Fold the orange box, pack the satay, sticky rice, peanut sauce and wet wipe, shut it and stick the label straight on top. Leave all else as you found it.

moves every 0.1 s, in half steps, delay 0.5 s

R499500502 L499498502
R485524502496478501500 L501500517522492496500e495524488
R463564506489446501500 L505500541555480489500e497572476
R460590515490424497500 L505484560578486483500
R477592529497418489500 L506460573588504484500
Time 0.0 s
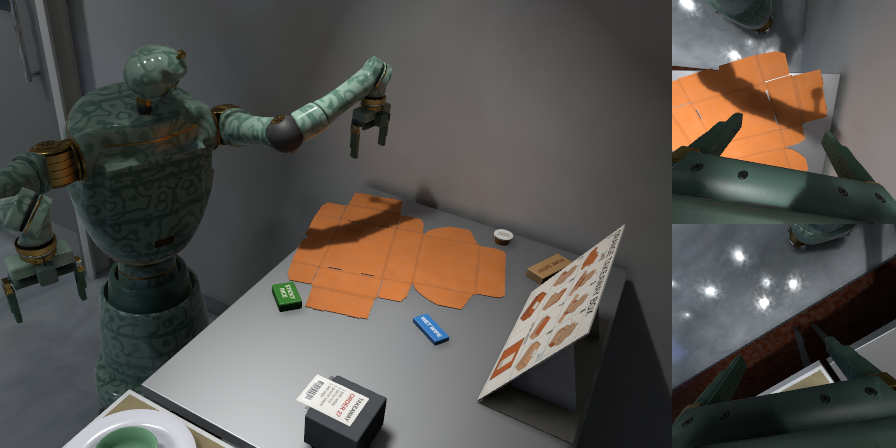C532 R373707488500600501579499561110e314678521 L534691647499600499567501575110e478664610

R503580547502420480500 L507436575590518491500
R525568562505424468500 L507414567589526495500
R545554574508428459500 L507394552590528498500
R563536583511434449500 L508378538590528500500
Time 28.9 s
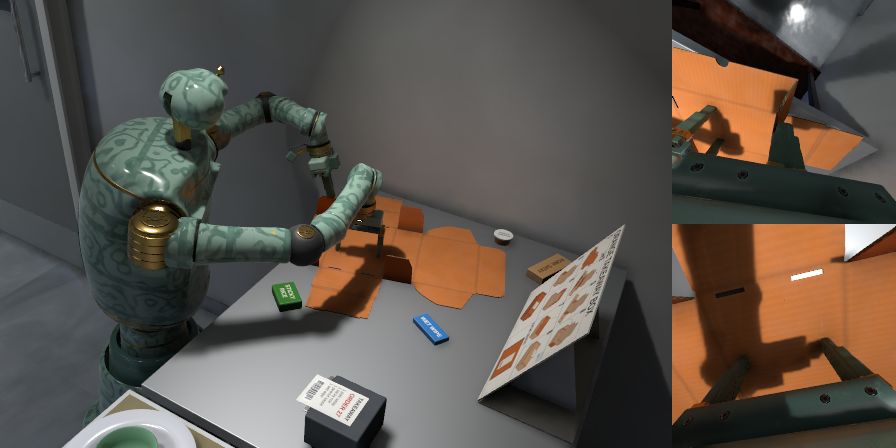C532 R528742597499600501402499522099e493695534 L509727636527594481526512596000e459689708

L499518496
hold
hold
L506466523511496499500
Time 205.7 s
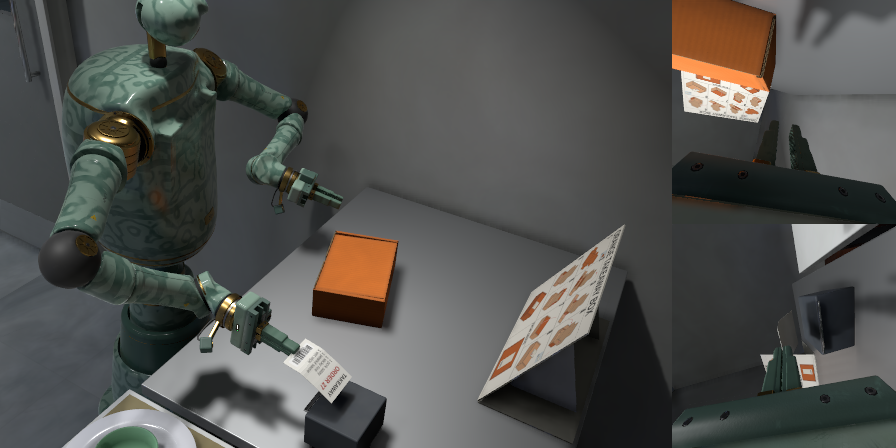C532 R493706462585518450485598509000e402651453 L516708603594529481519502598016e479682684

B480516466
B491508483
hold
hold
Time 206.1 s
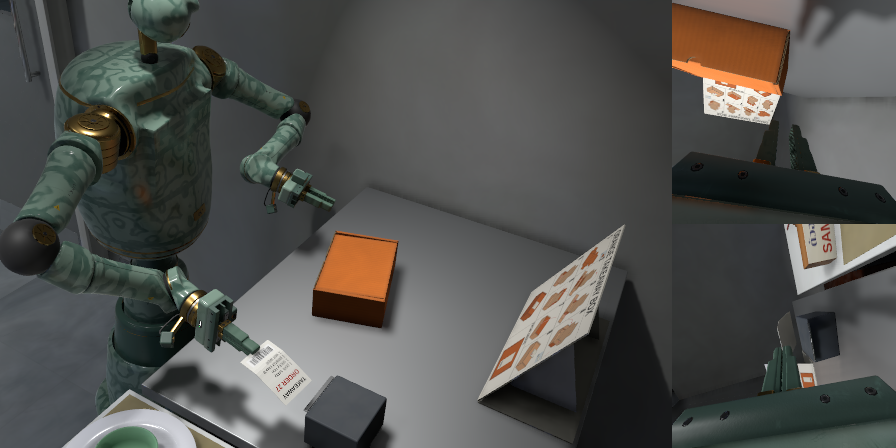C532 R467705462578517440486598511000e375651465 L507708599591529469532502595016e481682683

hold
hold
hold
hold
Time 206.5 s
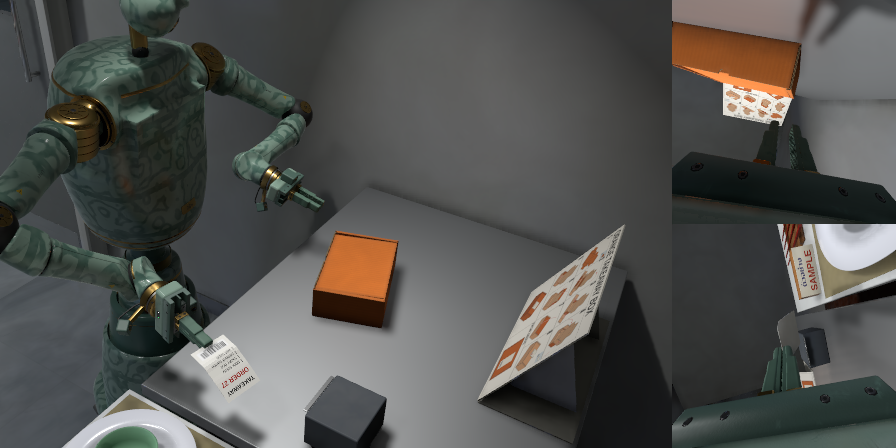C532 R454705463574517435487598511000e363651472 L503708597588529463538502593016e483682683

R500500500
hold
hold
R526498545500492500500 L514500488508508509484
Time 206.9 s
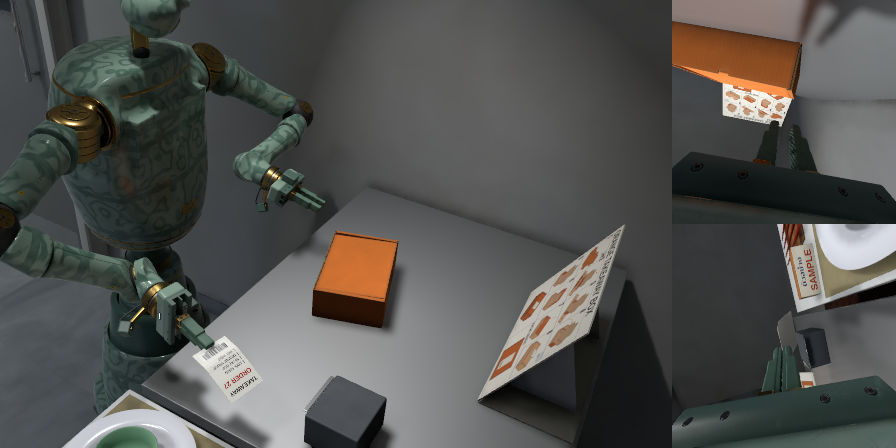C532 R454705463574517435487598511000e363651472 L504708597588529463538502593016e483682683

R555498589500486500500 L528502475515516519500
R568496608500484500500e585524502 L535502473518518524500
R568496608500484500500e588526507 L535502475520518525500
R566496607500482500500e588526514 L533500474520520525500
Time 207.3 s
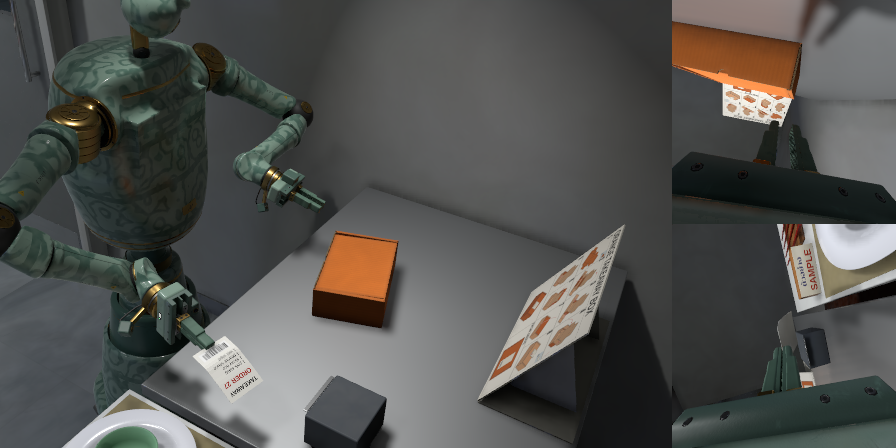C532 R455705463574517435487598511000e363651472 L504708597588530463538501592016e483682683

R564498607500482500500e586528519 L533500474518520524500
R564496607500482500500e588526526 L533498474518518524500
R566496609500484500500e586528532 L533498474518518524500
R566496607500484500500e586528540 L535496473518520524500
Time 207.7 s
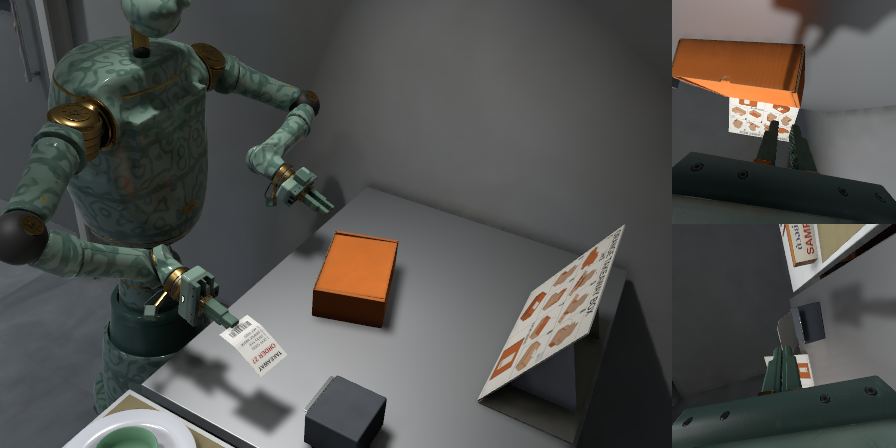C532 R469705486582517445485598510000e379656472 L511708591576550458551496586000e489671683

R564498607501484498500e583526545 L537494475518520524500
R564500607500484500500e581522551 L537494475518518522500
R564500607500484500500e579518557 L537494475518518522500
R564500607500484500500e575514562 L537492475518518522500
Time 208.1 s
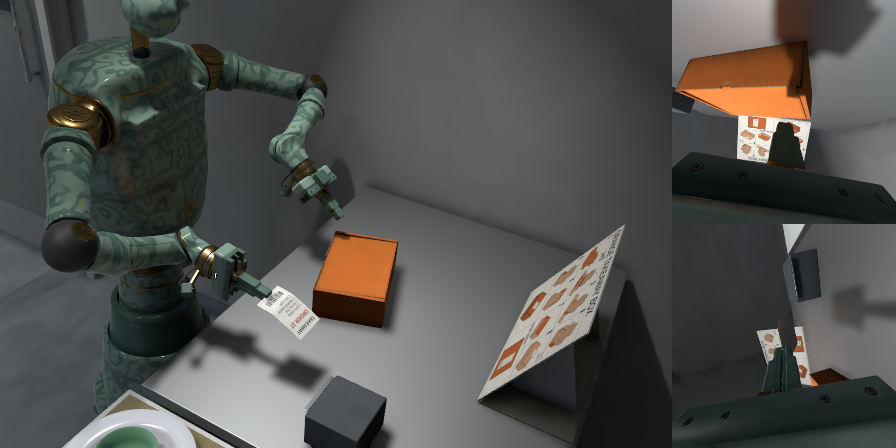C532 R482704507587518454484598508000e398662477 L517708585562565456561495579000e493659680

R562500606500484500500e572510565 L538490478517518522500
R562498606500484500500e569506570 L538490478517518522500
R561502604500486500500e562504573 L540492478517518520500
R553508589500488500500e549504567 L543496475518518522500
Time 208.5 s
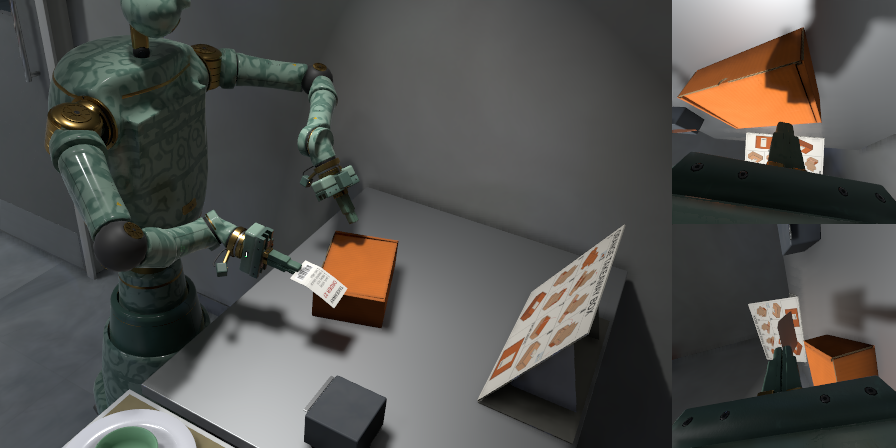C532 R498705532592517466484598506000e416668489 L527707579541582459574497567000e496650673

R539516566500490500500e533504551 L543504475518518522500
R521514535 L526504483510512515500
R505504510500496500500
hold
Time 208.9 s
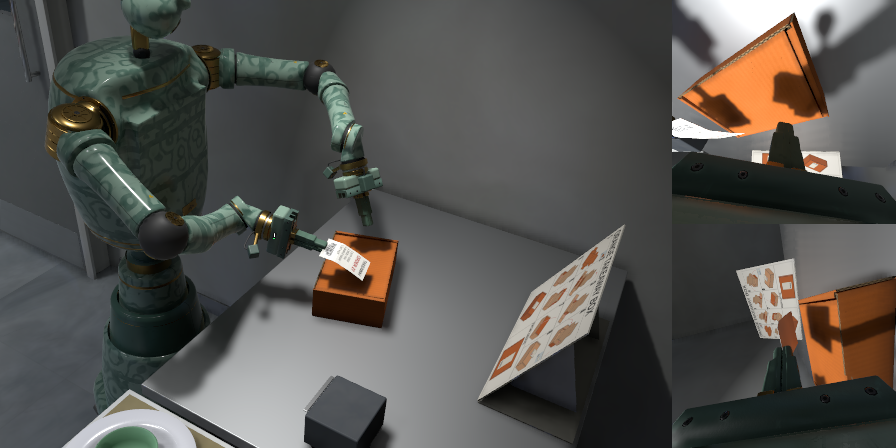C532 R510705552595517474483599504000e431670504 L534706575524590465581501558000e498646662

hold
hold
hold
R499500498
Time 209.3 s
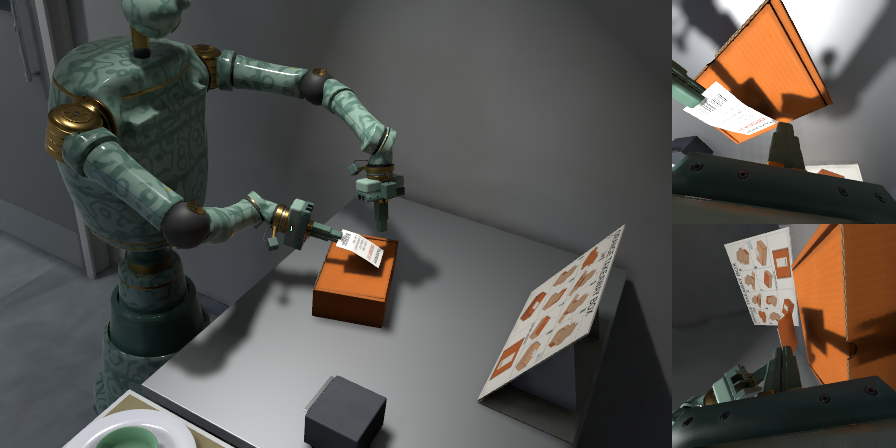C532 R515707561596517479483599504000e435671511 L540707571510595471586507551000e497647648

R499500498
hold
R500500500
hold
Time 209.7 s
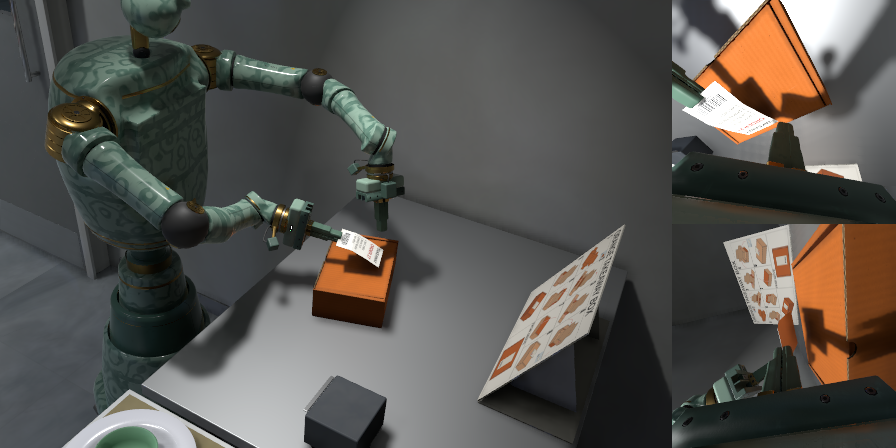C532 R515707561596517479483599503000e435670511 L540707571511595471586506551000e497647649

hold
R500518500 L495504482
R502534499500498500500 L492512464
R501538496500496500500 L490516455
R496534499 L490514455
R491530502 L490516457
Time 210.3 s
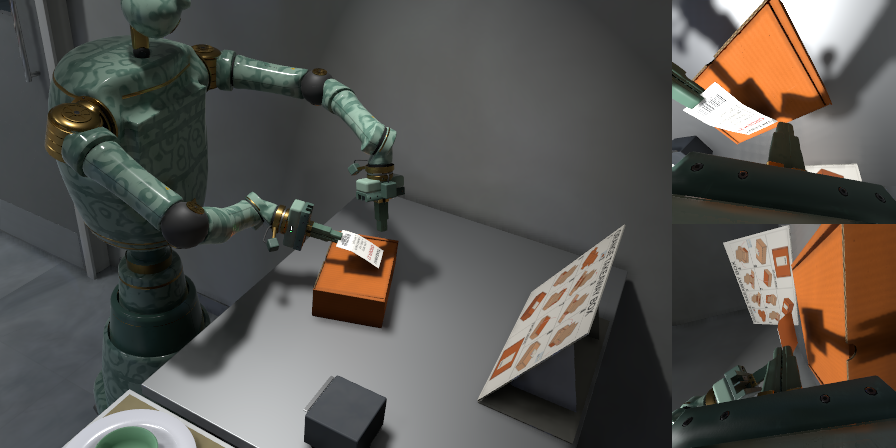C532 R515707561596517479483599503000e435670511 L540707571511595471586506551000e497647649

R491526503e500510508 L489520459
R491526502 L492526464501498498500
R494524500 L493530469501496498500
R494516500 L496534480
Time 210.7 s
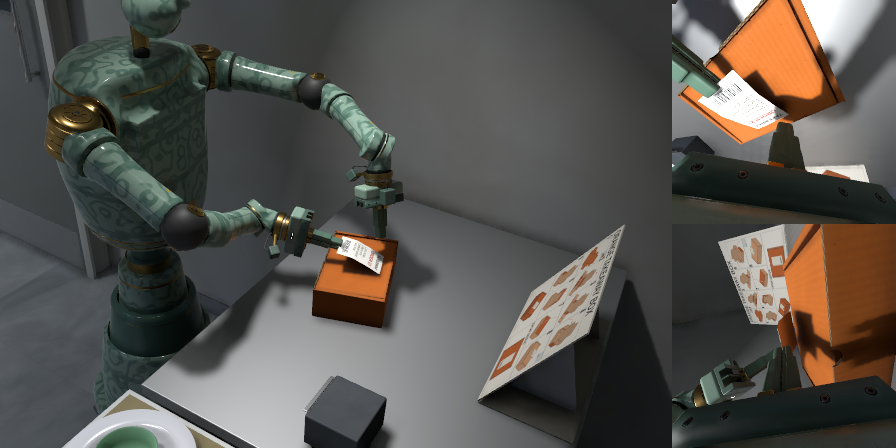C532 R516715560597517481483599503000e434673512 L538710562510595471586506551000e495649640

L498534493
L500530500
L500520500
L498510499
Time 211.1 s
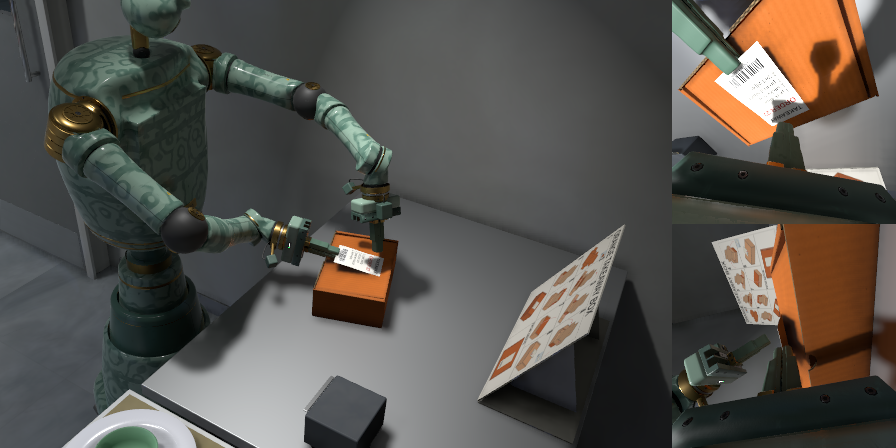C532 R514720561597517481483599503000e434676514 L537715555511595471585506552000e491652630

hold
hold
L499504502
L499508502
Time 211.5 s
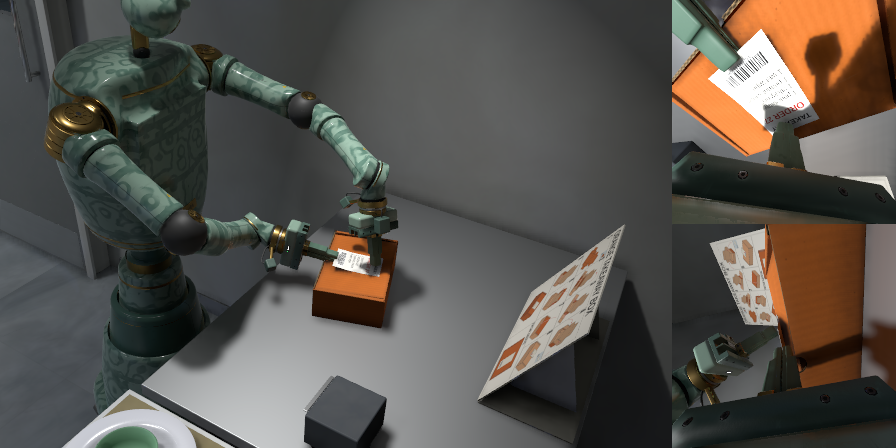C532 R514721561597517481483599503000e434677514 L536722553511595471585506553000e489656628

hold
hold
hold
R498496501500500500510
R498494501
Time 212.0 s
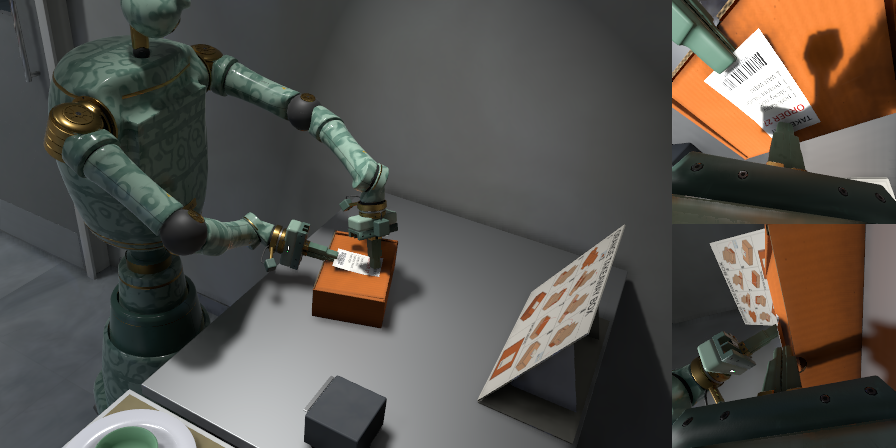C532 R514721561597517481483599503000e434677514 L536722553512595471585506553000e489656628

R498496501
hold
R484502504
R469502505
R465500506
R463498504 L498506501
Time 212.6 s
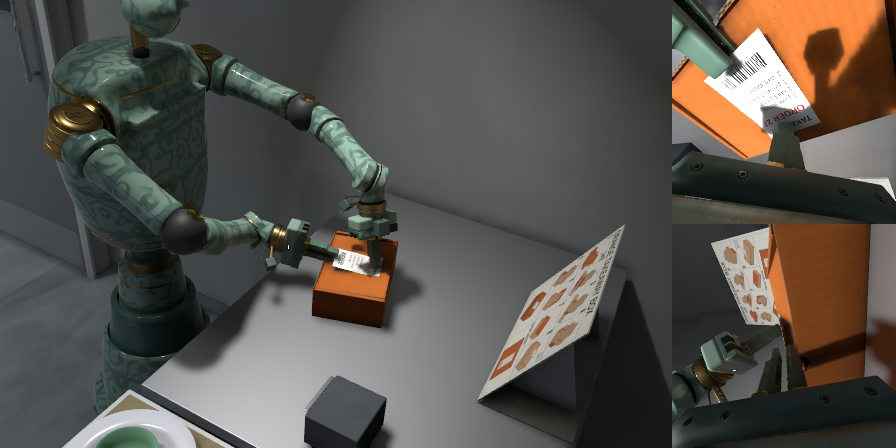C532 R514720561597517481484599503009e434676514 L536722553512595471585506553000e489656628

R451490490e481502473 L491496503
R437482473 L482486505
R432478467 L458484506e520478539
R431478467 L442494512e520478546
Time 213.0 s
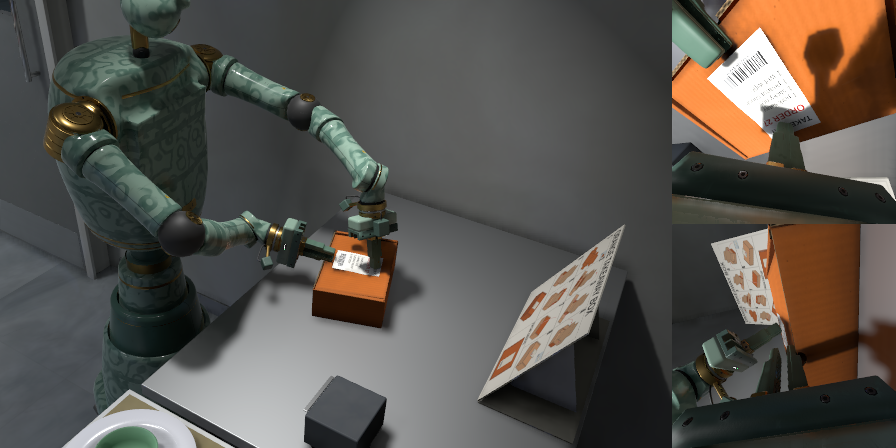C532 R510720562597517481483599503010e432678512 L536722553512595471585506553000e489656628

R429478466 L457512512
R434478468 L484524506
R461488478 L498520501
R488496492 L498508499
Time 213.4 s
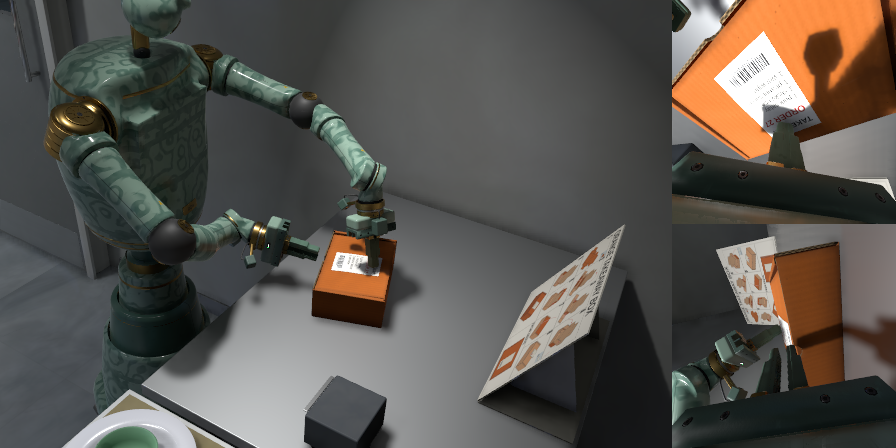C532 R497718558597518481483598503010e425679504 L532720554512595471585505553000e492654633

L494496500
R502498501 L483484501
L458482506
L438492513
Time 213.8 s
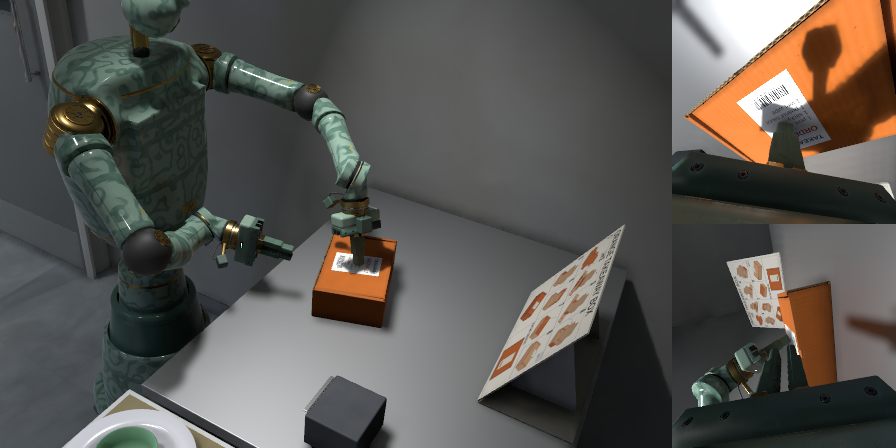C532 R484714552597517481483598503010e417678496 L526722556512595471585505553000e493654637

L455512510
L484526504
L498522499
hold
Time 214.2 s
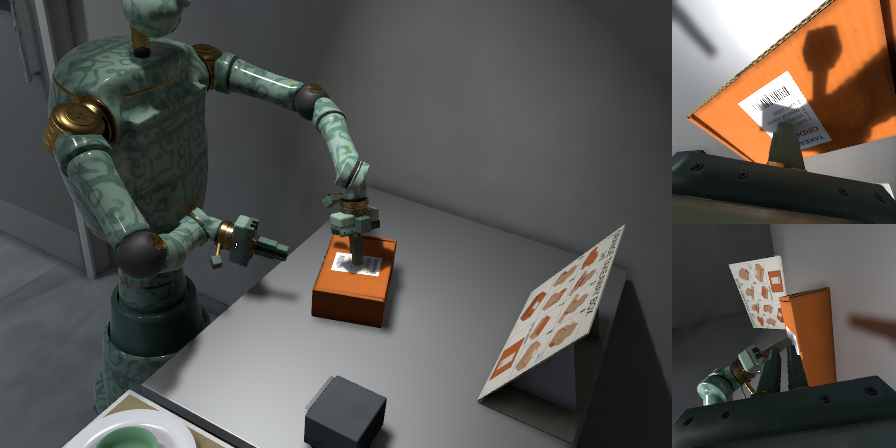C532 R484714551597517481483599503010e417678496 L522720556512595471585505553000e494652639

hold
R500492494500500500540 L500490500
R498484487500500500540 L499468504
R495478482500500500540e497480482 L498438520
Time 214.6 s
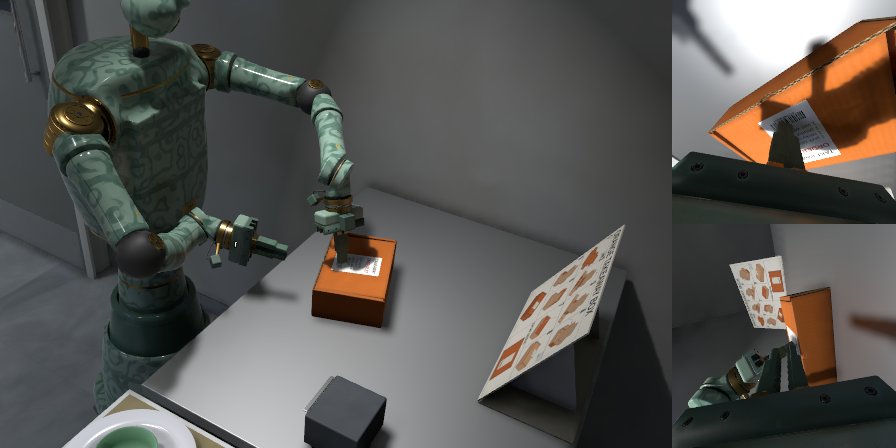C532 R484714552597517481483599503010e417678496 L517722558512595471585505553000e495652642

R495478482500500500540e497478482 L495424546499500502540e514448552
R496478484500500500540e494480484 L494430575499500502540
R496478484 L494440596500500500540
R496480484 L493448607502500501540
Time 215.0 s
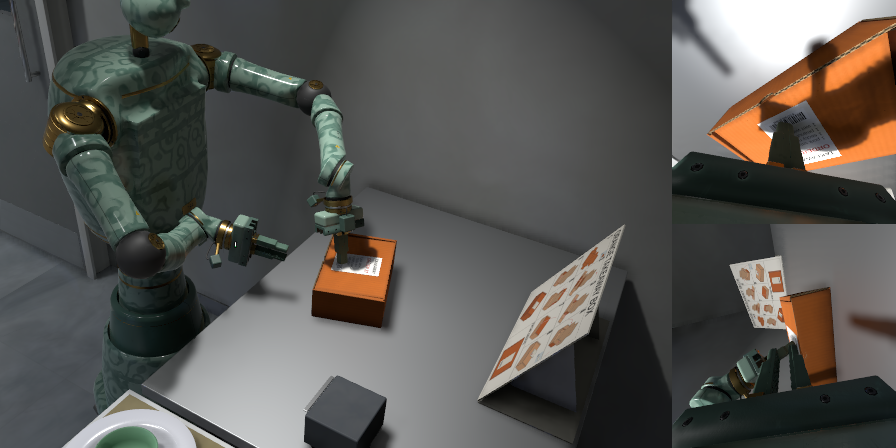C532 R484713551597517481483599503045e416677494 L517721558512595471585505553000e495651642

R496480484 L493450602501500502540
R497488491 L493468565501500502540
L497488524502500501530
hold
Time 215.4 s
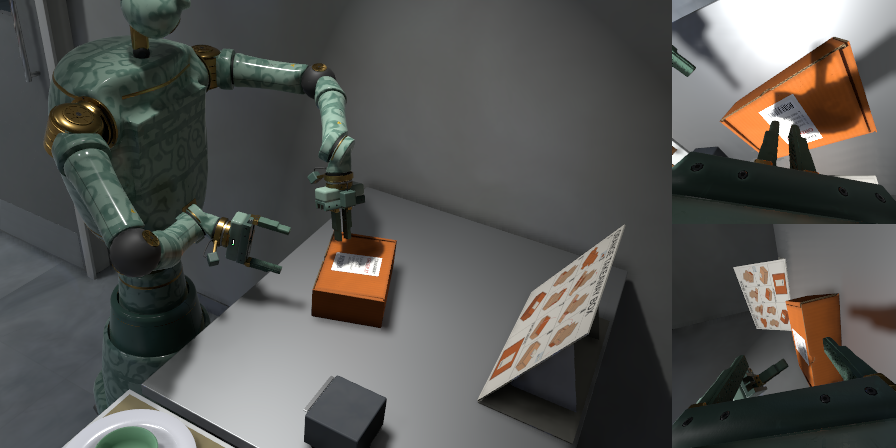C532 R483708546597517481483598503110e415673490 L516705572512595471585505553040e498641658

hold
hold
hold
R499498502 L499500502
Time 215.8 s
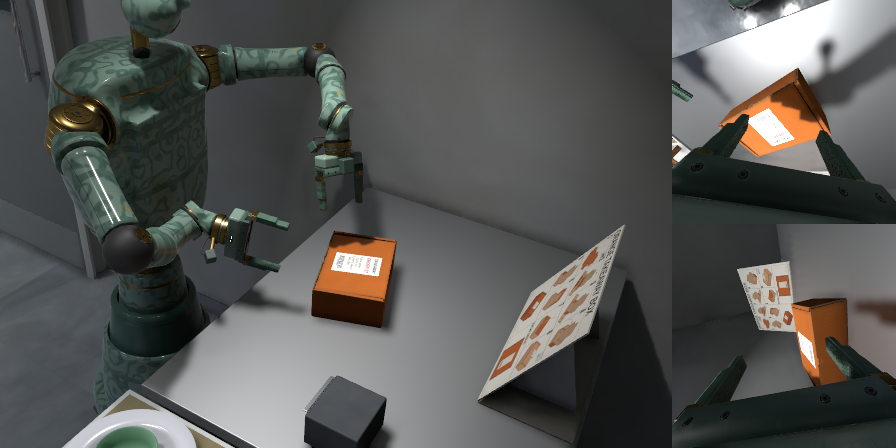C532 R482705544597517481483598503110e413671488 L515699586512595471585505553110e497637672

R499498502 L499500502
hold
hold
hold
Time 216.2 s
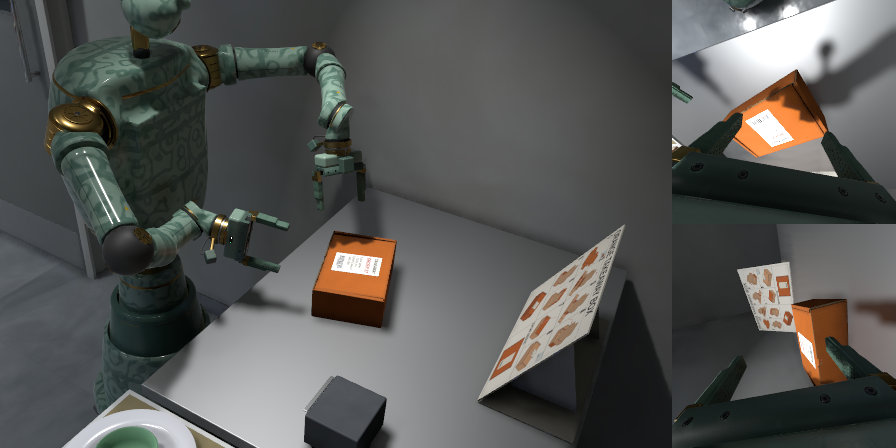C532 R482705544597517481483598503110e414671488 L515699586512595472585505553110e497637672

hold
hold
hold
hold
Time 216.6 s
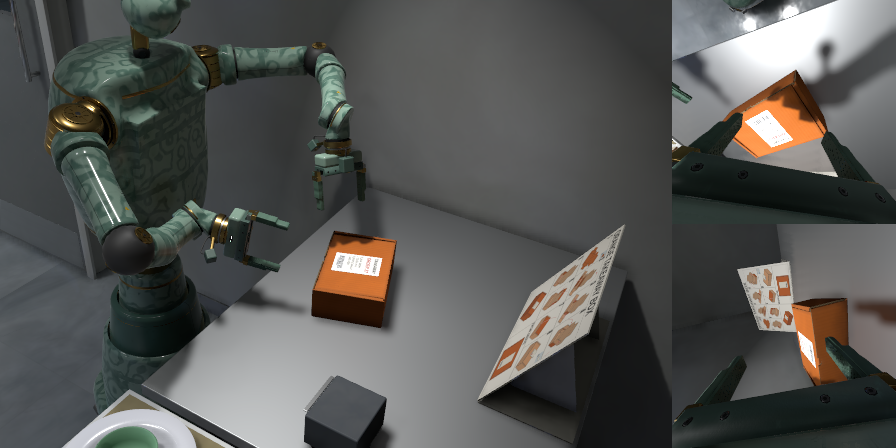C532 R482705545597517481483598503110e414671489 L515699586512595472585505553110e497637672

hold
hold
hold
hold
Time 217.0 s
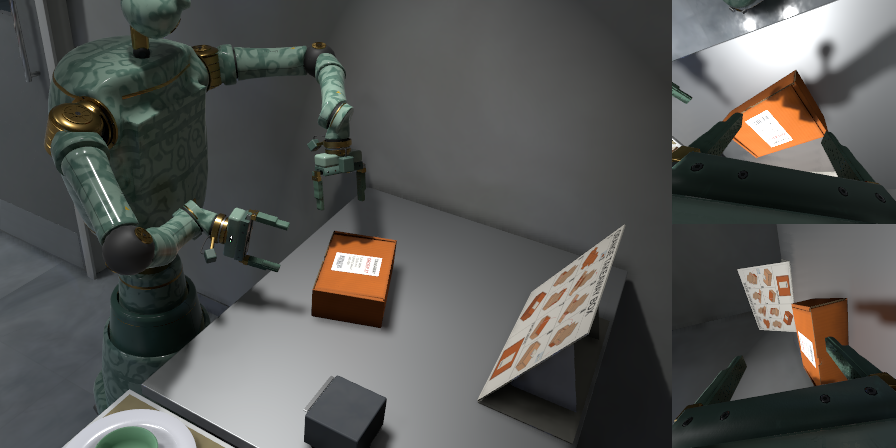C532 R482705545597517481483598503110e414671489 L515699586512595472585505553110e497637672

done
